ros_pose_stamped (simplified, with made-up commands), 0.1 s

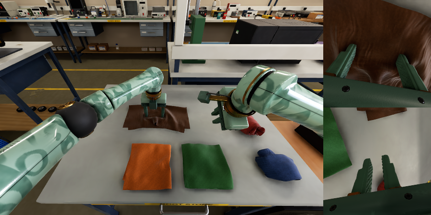R 484 -188 953, 47 0 -88, 88 0 47, 18. L 631 36 814, 0 0 -100, -4 -100 0, 70. Base. Head 0 43. Camera 197 0 1268, 73 0 -68, 0 -100 0
right_pose: {position: {x: 0.4842, y: -0.1879, z: 0.9526}, orientation: {x: 0.686, y: 0.686, z: 0.171, w: 0.173}}
right_gripper: {position: 0.0180}
left_pose: {position: {x: 0.6312, y: 0.0355, z: 0.8143}, orientation: {x: -1.000, y: 0.019, z: 0.000, w: 0.002}}
left_gripper: {position: 0.0700}
base: {forward: 0.0000, left: 0.0000, turn_left: 0.000}
head: {pan: 0.000, tilt: 0.752}

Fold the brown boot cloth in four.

right_pose: {position: {x: 0.4842, y: -0.1878, z: 0.9526}, orientation: {x: 0.686, y: 0.686, z: 0.171, w: 0.173}}
left_pose: {position: {x: 0.6318, y: 0.0354, z: 0.8167}, orientation: {x: -1.000, y: 0.019, z: 0.000, w: 0.003}}
left_gripper: {position: 0.0701}
base: {forward: 0.0000, left: 0.0001, turn_left: 0.000}
